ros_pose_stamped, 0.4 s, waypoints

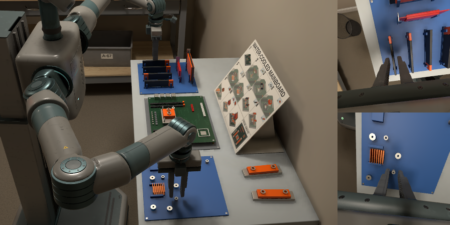R 500 -405 893, 0 0 -100, 99 11 0, 25. L 403 424 923, 0 0 -100, 10 -99 0, 23. Base. Camera 444 -1229 1863, 2 79 -61, 100 0 4
right_pose: {position: {x: 0.5001, y: -0.4045, z: 0.8925}, orientation: {x: -0.669, y: -0.744, z: 0.001, w: 0.001}}
right_gripper: {position: 0.0248}
left_pose: {position: {x: 0.4032, y: 0.4241, z: 0.9230}, orientation: {x: -0.999, y: -0.053, z: 0.001, w: 0.000}}
left_gripper: {position: 0.0229}
base: {forward: 0.0000, left: 0.0000, turn_left: 0.000}

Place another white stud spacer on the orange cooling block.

right_pose: {position: {x: 0.4996, y: -0.4040, z: 0.8716}, orientation: {x: -0.669, y: -0.744, z: 0.000, w: 0.001}}
left_pose: {position: {x: 0.4034, y: 0.4239, z: 0.9229}, orientation: {x: -0.999, y: -0.053, z: 0.001, w: 0.000}}
base: {forward: 0.0000, left: 0.0001, turn_left: 0.000}
